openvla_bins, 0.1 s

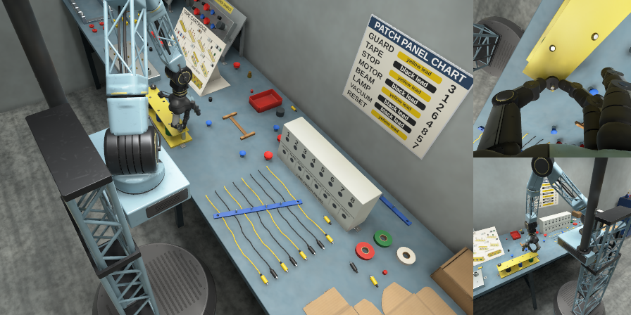R -241 -149 1593, -6 65 76, 37 -69 62, 22, tips 0 -23 175, 30 99 175, 0 22 178, -30 100 175. Base. Camera 1228, 6 -65 -76

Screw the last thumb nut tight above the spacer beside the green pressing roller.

128 127 128 128 126 125 13 128 126 129 128 127 128 128 132 130 128 128 128 128 128 128
